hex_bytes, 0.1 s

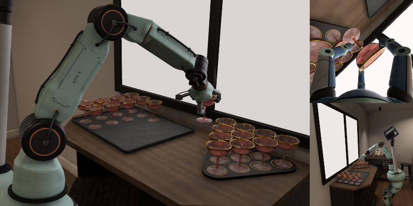R 209 360 1234, 24 71 66, 25 -71 66, 80, tips 0 -32 147, 48 27 148, -48 28 148. Base. Camera 581, 0 28 96, 100 -2 0

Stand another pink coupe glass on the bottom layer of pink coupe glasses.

6DD7E77BE7FB7AF8478B9800800800800800800800800800800800800
